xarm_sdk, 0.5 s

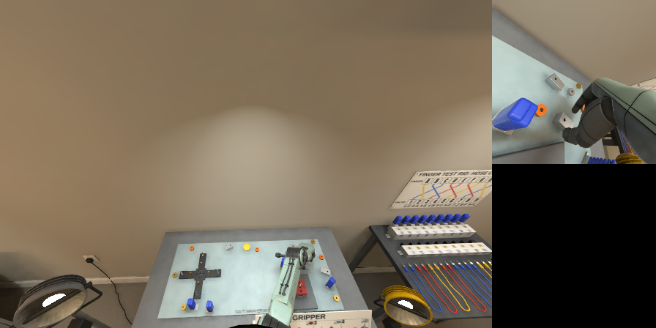R 597 -284 62, -14 -28 -95, 90 -44 0, 23, tips 19 27 149, 20 85 150, 8 52 90, -13 49 80. Base. Camera 117 6 1069, 80 5 -60, 7 -100 0
arm.set_servo_cartesian([596.7, -284.5, 62.4, -180.0, 18.3, 63.6])
arm.set_gripper_position(168)
arm.move_thumb(19.5, 26.8, 148.9)
arm.move_index(19.8, 85.1, 149.9)
arm.move_middle(8.0, 52.3, 89.9)
arm.move_ring(-13.5, 48.6, 79.6)
base.move(0.0, 0.0, 0.0)

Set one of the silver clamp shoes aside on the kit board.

arm.set_servo_cartesian([596.6, -284.6, 38.4, -180.0, 18.2, 63.6])
arm.set_gripper_position(171)
arm.move_thumb(19.2, 27.0, 148.9)
arm.move_index(19.5, 85.3, 149.9)
arm.move_middle(7.9, 53.1, 89.5)
arm.move_ring(-13.5, 48.5, 79.4)
base.move(0.1, 0.0, 0.0)
